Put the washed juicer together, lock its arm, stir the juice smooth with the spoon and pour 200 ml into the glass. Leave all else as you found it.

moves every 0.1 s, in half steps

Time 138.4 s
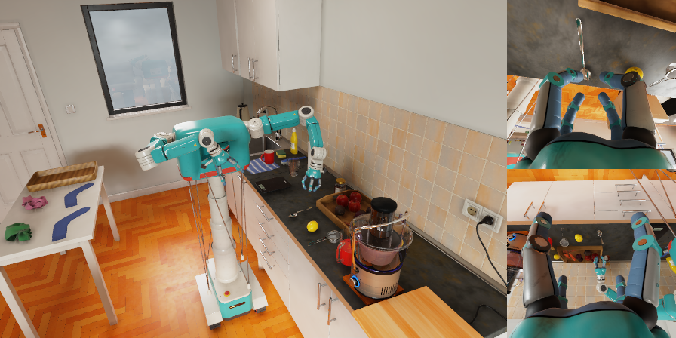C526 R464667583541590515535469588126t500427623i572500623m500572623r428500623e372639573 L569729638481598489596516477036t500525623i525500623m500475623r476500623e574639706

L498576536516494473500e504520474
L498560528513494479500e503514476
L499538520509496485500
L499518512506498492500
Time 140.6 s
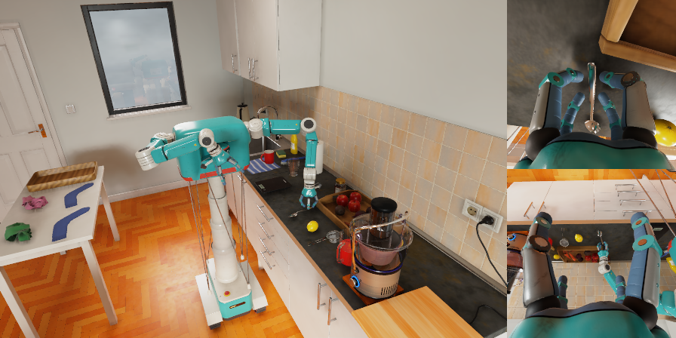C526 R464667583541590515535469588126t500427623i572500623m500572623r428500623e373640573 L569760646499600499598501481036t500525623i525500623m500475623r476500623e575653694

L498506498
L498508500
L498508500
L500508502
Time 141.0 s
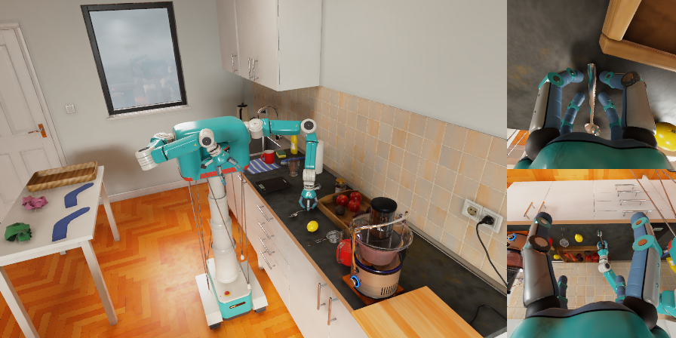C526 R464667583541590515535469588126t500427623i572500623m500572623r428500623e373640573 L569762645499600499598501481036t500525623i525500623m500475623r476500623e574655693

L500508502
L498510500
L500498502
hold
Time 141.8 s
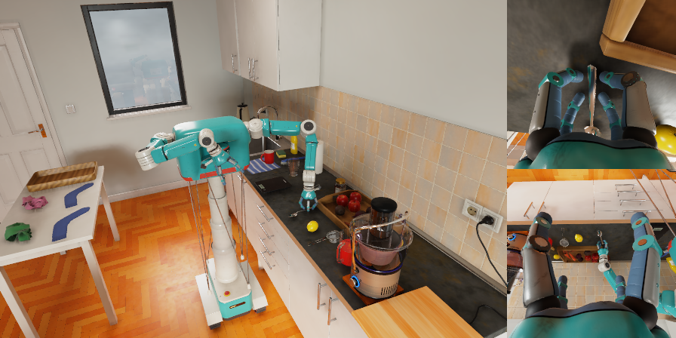C526 R464667583541590515535469588126t500427623i572500623m500572623r428500623e373640573 L569763645499600499598501481036t500525623i525500623m500475623r476500623e574656693

hold
Lt500496500i495500500m500504500r504500500
L500498500498500500500
Lt500496500m500504500r504500500
Lt500496500i495500500m500504500r504500500
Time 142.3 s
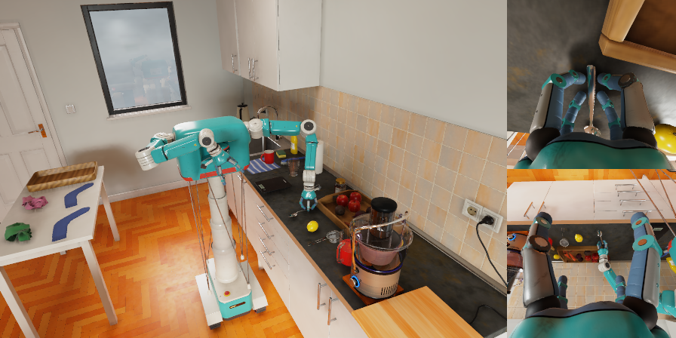C526 R464667583541590515535469588126t500427623i572500623m500572623r428500623e373640573 L569763645499600499598501481028t500520623i520500623m500479623r480500623e574655693

Lt500496500i496500500m500504500r504500500
Lt500496500i496500500m500504500r504500500
Lt500496500i496500500m500504500r504500500
Lt500496500i496500500m500504500r504500500
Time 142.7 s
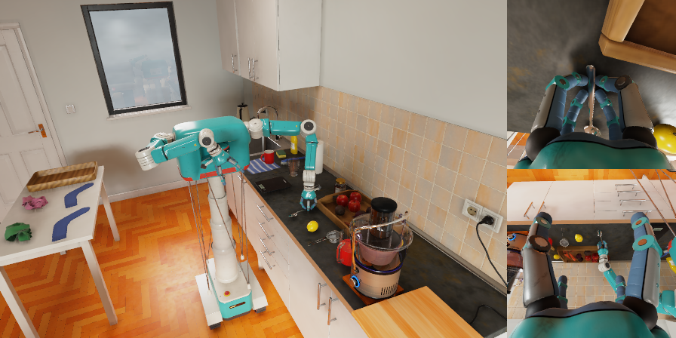C526 R464667583541590515535469588126t500427623i572500623m500572623r428500623e373640573 L569763645499600499598501481018t500515623i516500623m500483623r484500623e574655693

Lt500496500i496500500m500504500r505500500
Lt500496500i496500500m500505500r505500500
Lt500498499i496500498m500503498r503500498
Lt500493495i488500493m500512493r512500493
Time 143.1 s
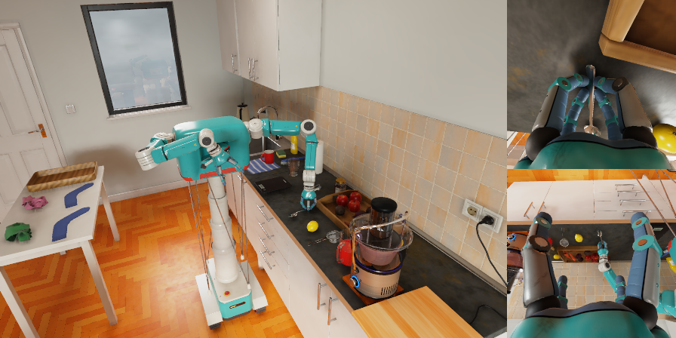C526 R464667583541590515535469588126t500427623i572500623m500572623r428500623e373640573 L569763645499600499598501481013t500513623i514500623m500486623r486500623e574655693

Lt500487492i480500487m500519488r519500488
Lt500486492i477500485m500518489r521500487
Lt500488493i479500486m500519488r518500489
L498494502
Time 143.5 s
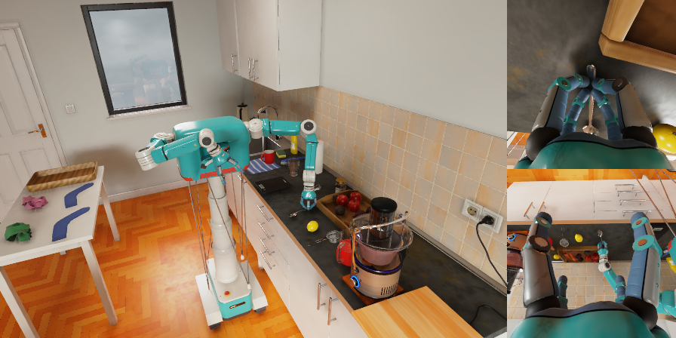C526 R464667583541590515535469588126t500427623i572500623m500572623r428500623e373640573 L569763645499600498598501481009t500511621i513500623m500488621r491500620e574655693

L498486502
L500472502
L500458500
L500450500500502502500
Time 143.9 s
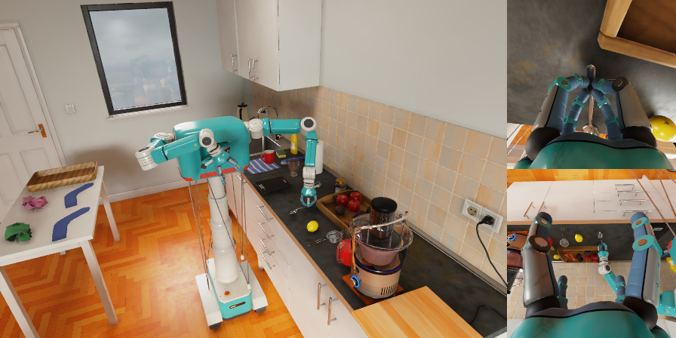C526 R464667583541590515535469588126t500427623i572500623m500572623r428500623e373640573 L569756645499600499598501481009t500510621i513500623m500488622r491500620e575652695

L500448502
L500456502
L500468502
L500480500
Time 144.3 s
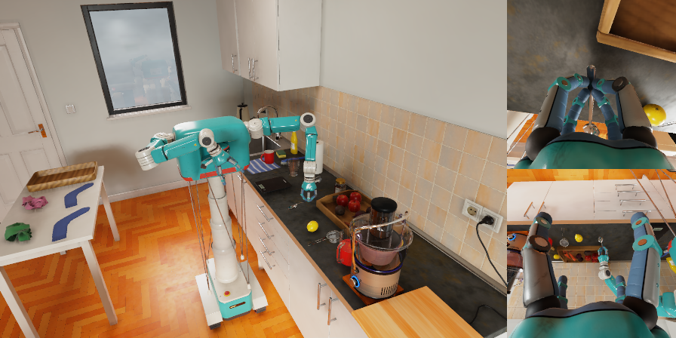C526 R464667583541590515535469588126t500427623i572500623m500572623r428500623e373640573 L569748645499600499598501480009t500510621i513500623m500488622r491500620e575647699

hold
L498496502
hold
hold
L500492496500502494500
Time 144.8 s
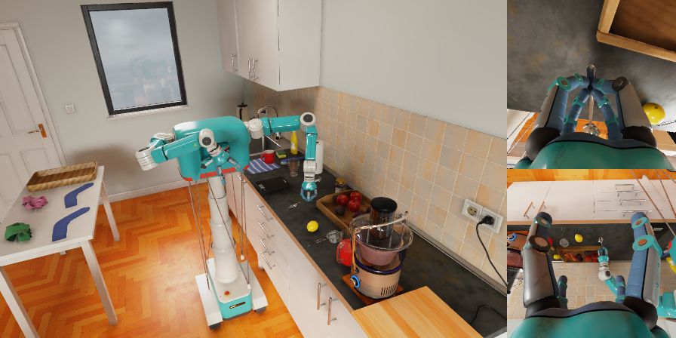C526 R464667583541590515535469588126t500427623i572500623m500572623r428500623e373640573 L569748645498600499598501480009t500510621i513500623m500488622r491500620e575647699

L500484492501506486500
L497476486503510476500
L497470480504512468500
L499466478504512466500
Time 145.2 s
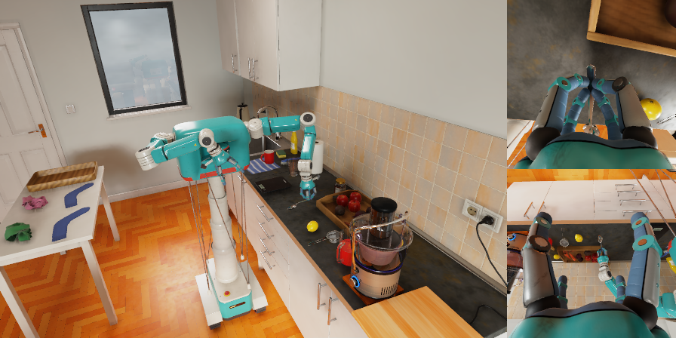C526 R464667583541590515535469588126t500427623i572500623m500572623r428500623e373640573 L569744642515599500595485474009t500510621i513500623m500488622r491500620e574646696

L499466478504514466500
L497466480504514466500
L497468480504514466500
L499468480504514468500e494502460
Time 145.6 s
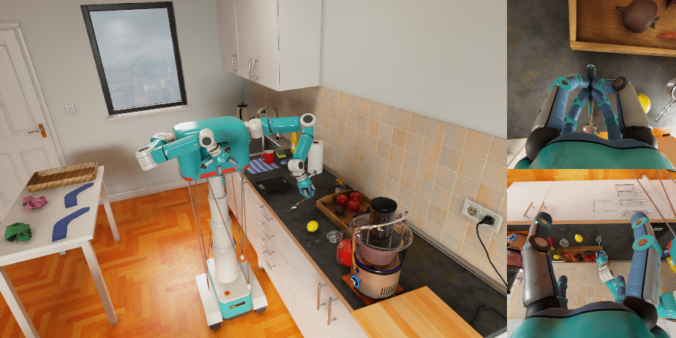C526 R464667583541590515535469588126t500427623i572500623m500572623r428500623e373640573 L569737637541591500585462463009t500510621i513500623m500488622r491500620e574646689

L499468480504514468500e494498460
L497468478504514466500
L497468480504512466500
L499468482504512466500
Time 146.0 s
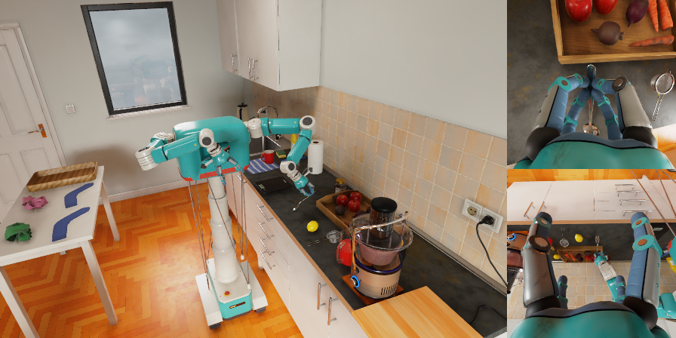C526 R464667583541590515535469588126t500427623i572500623m500572623r428500623e373640573 L570730632562578497569444454009t500510621i513500623m500488622r491500620e572647680

L499468480504514466500
L499470480504514466500
L499470480504514466500
L499468480504514466500
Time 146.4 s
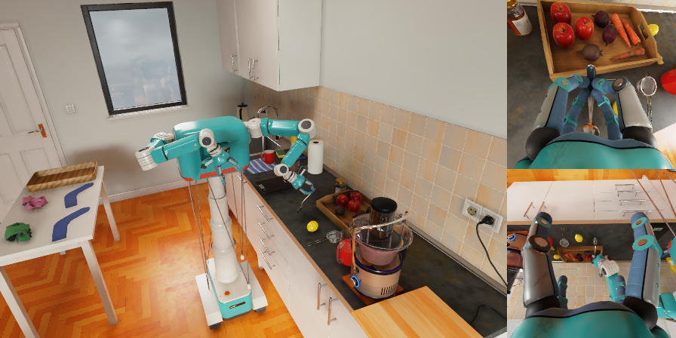C526 R464667583541590515535469588126t500427623i572500623m500572623r428500623e373640573 L570723627580559491546430446009t500510621i513500623m500488622r491500620e570649672

Re498500500 L499468480504514468500e479496453
L499470480504514468500e470482442
L499468480502514466500e466478440
L499468480502514466500e462478440
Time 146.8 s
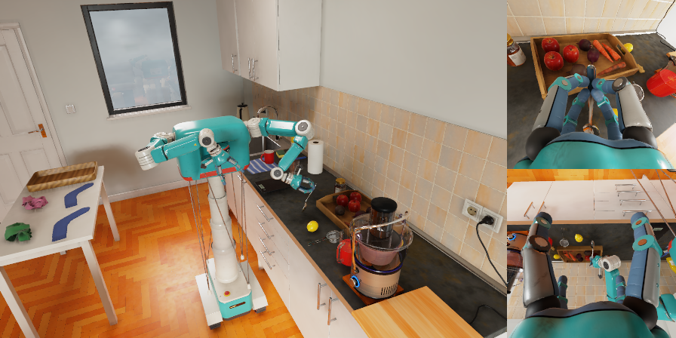C526 R464667583541590515535469588126t500427623i572500623m500572623r428500623e372639573 L571716622591538484521423440009t500510621i513500623m500488622r492500620e564646660

L499470480504512468500e465486448
L499474484502510474500
L500482492501506482500
L500488498501504490500
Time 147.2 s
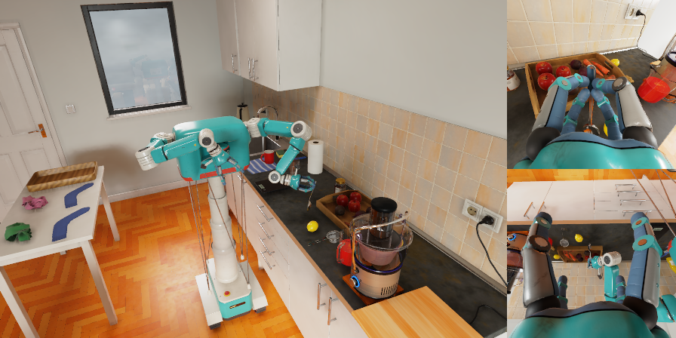C526 R464667583541590515535469588126t500427623i572500623m500572623r428500623e373639573 L571711618595519477501422438009t500510621i513500623m500488622r492500620e559644652

hold
hold
L503486488500500498500
L508472471500502496500
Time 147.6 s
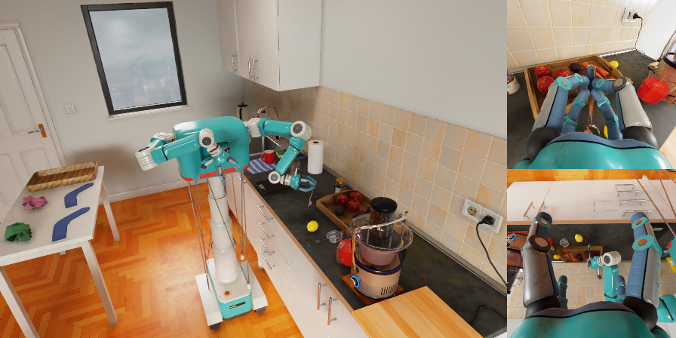C526 R464667583541590515535469588126t500427623i572500623m500572623r428500623e373639573 L571710617596517476499422437009t500510621i513500623m500488622r492500620e558644652

L513456451500502494500
L516444435500504492500
L516438427501504490500
L516438427501504490500
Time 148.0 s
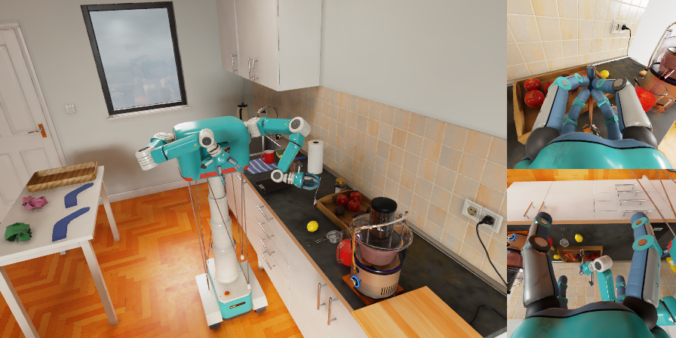C526 R464667583541590515535469588126t500427623i572500623m500572623r428500623e373639573 L575699603596511474492423437009t500510621i513500623m500488622r492500620e556637650

L518438429499506490500e479468485
L518438429499506490500
L516438429501504490500
L516438429502504492500
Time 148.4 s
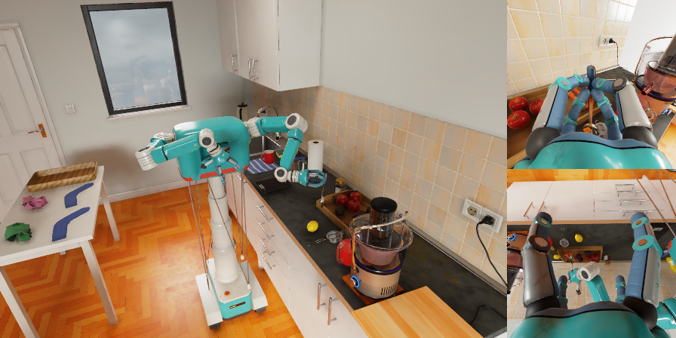C526 R464667583541590515535469588126t500427623i572500623m500572623r428500623e373639573 L579686587596504471484424437009t500510621i513500623m500488622r492500620e551631646

L518438429502506492500
L518440433499506490500
L513454447500504492500
L508466465500504494500
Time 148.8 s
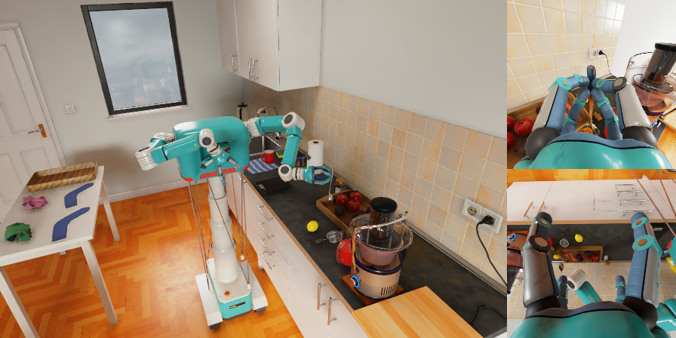C526 R464667583541590515535469588126t500427623i572500623m500572623r428500623e373639573 L583674572595498468477426437009t500510621i513500623m500488622r492500620e547629643

L503480484
hold
L498498504500500500500
hold
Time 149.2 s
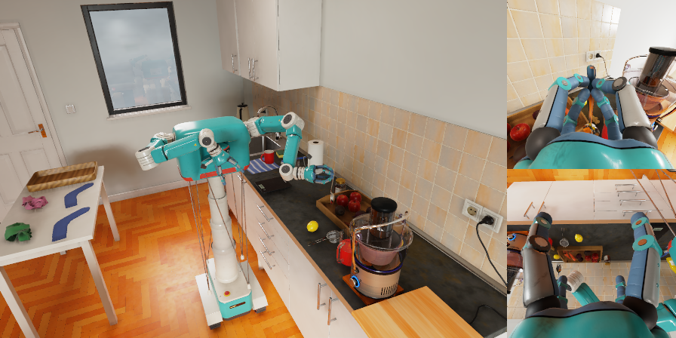C526 R464667583541590515535469588126t500427623i572500623m500572623r428500623e373639573 L583672569594496467475426437009t500510621i513500623m500488622r492500620e546629642

L500498502
L500496502
B504500500
B515500500
B529500501
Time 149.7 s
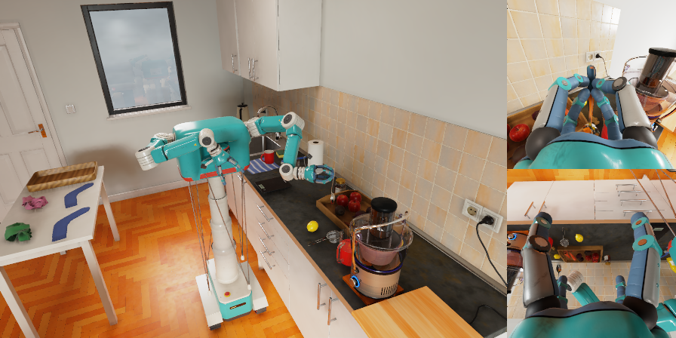C526 R465667582541590515535469588126t500427623i572500623m500572623r428500623e374639570 L584671568594496467475426438009t500510621i513500623m500488622r492500620e547629640

B541500501
B550500502
B554500503
B553500503
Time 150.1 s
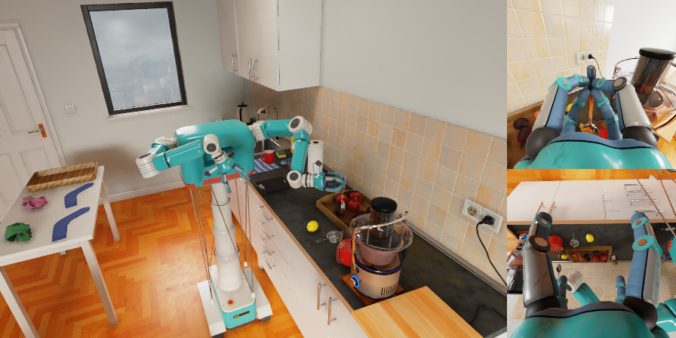C526 R473668560541590515535469588126t500427623i572500623m500572623r428500623e381639551 L592672547594497467475426437009t500510621i513500623m500488622r492500620e555629620

B547500502
B535501501
B521501500
hold
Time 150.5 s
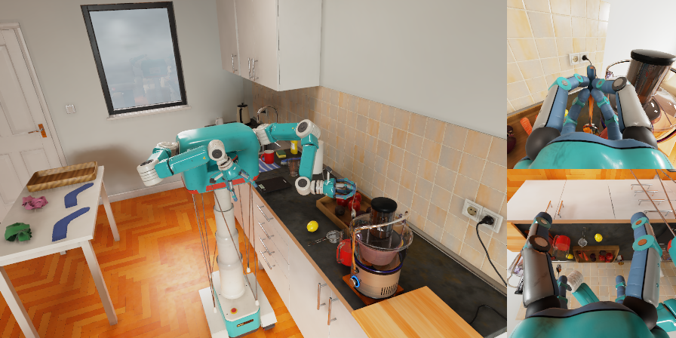C526 R479668546541590516534469589126t500427623i572500623m500572623r428500623e387639536 L599672534595497468476426437009t500510621i513500623m500488622r492500620e560629607

hold
hold
hold
hold
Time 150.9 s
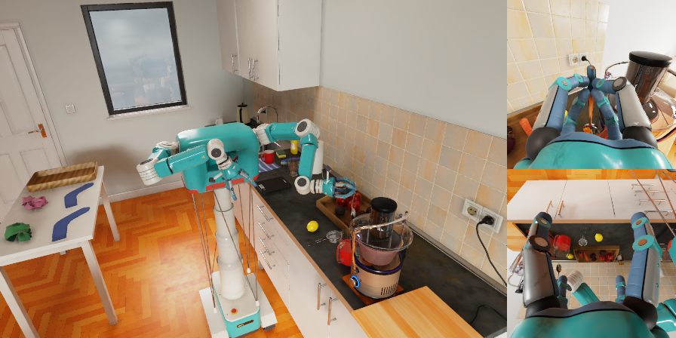C526 R479667547541590515535469589126t500427623i572500623m500572623r428500623e387639536 L598671534595496468476426437009t500510621i513500623m500488622r492500620e560629606

hold
hold
hold
hold
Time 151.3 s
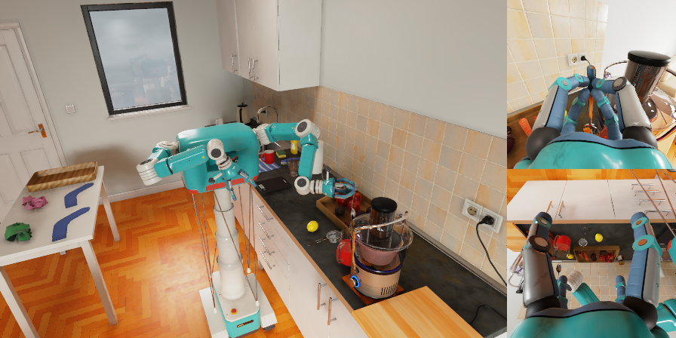C526 R478667547541590515535469589126t500427623i572500623m500572623r428500623e387639536 L598671534594496467475426437009t500510621i513500623m500488622r492500620e560629606

hold
L496512508500500498500 B500500500
L491526517502500496500
L489546523
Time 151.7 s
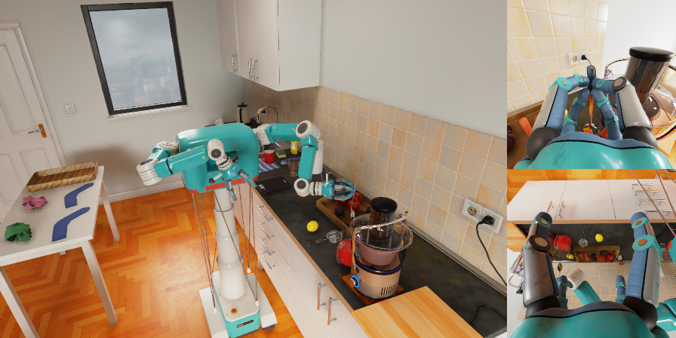C526 R479667546541590515535469588126t500427623i572500623m500572623r428500623e387639536 L597675535594495467474427437009t500510621i513500623m500488622r492500620e560631606

L489560523502500496500
L491568515
L494572506
L498570504
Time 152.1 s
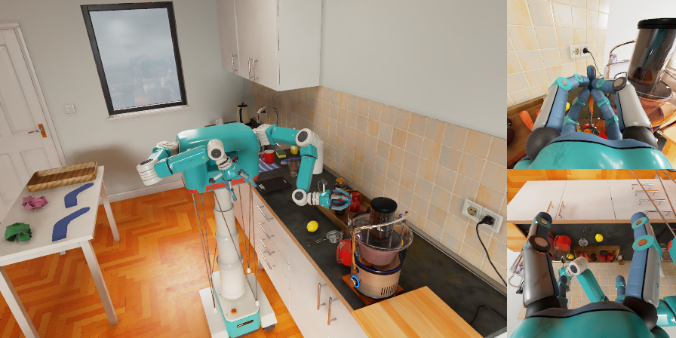C526 R479667546541590515535469588126t500427623i572500623m500572623r428500623e387639536 L596690538594494467473428436009t500510621i513500623m500488622r492500620e560641603

L498568504
L498564504502500500500
L498560506
L498554506502500502500
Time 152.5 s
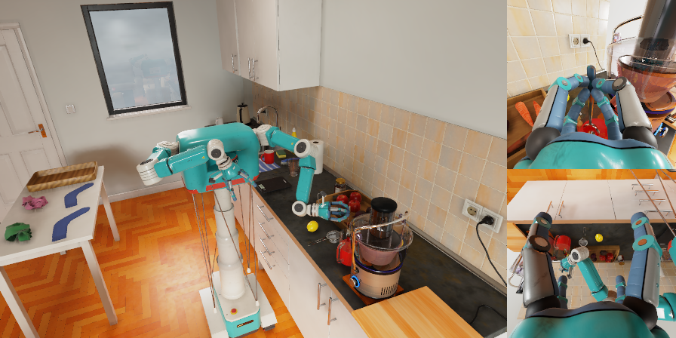C526 R479667546541590515535469588126t500427623i572500623m500572623r428500623e387639536 L596705538594494467473429435009t500510621i513500623m500488622r492500620e558653600

L496548506
L496536506
L498526504502500500500
hold
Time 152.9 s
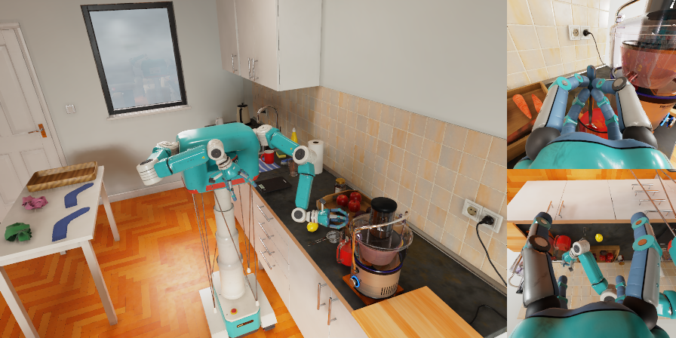C526 R479667546541590515535469588126t500427623i572500623m500572623r428500623e387639536 L595714539594495467474429434009t500510621i513500623m500488622r492500620e556660600

L498500502
hold
hold
hold
